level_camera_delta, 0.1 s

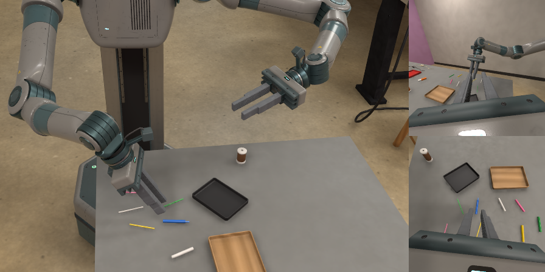R -71 849 794, 50 87 1, 1 1 -100, 24. L 126 687 978, -81 18 -55, -57 -10 81, 29. Camera 916, 3 62 78, 100 -5 0

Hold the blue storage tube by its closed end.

R509517500 L500500500
